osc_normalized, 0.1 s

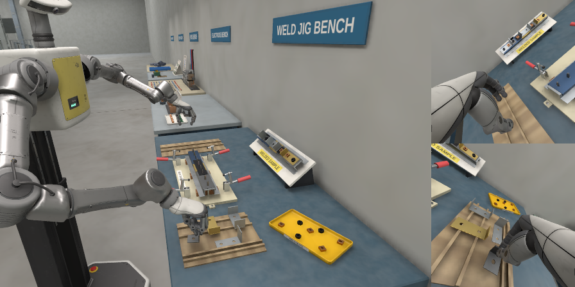R 583 -331 60, 11 0 -99, 99 -2 11, 0, tips 18 45 134, 18 57 135, 7 47 71, -11 45 62. L 493 500 186, 1 0 -100, -100 -9 -1, 50, tips 13 -18 134, 26 -83 136, 7 -84 136, -11 -44 71. Base. Camera 633 -1065 649, 2 93 -36, 100 -3 -3

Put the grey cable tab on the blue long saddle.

[0.000, 0.003, 0.019, 0.000, 0.000, 0.000, 1.00, 0.000, 0.000, 0.000, 0.000, 0.000, 0.000, 0.000, 0.000, 0.000, 0.000, 0.000, 0.000, 0.000, 0.000, 0.000, 0.000, 0.000, 0.000, 0.04, 0.000, 0.000, 0.000, 0.000, 0.000, 0.000, 0.000, 0.000, 0.000, 0.000, 0.000, 0.000, 0.000, 0.000, 0.000]
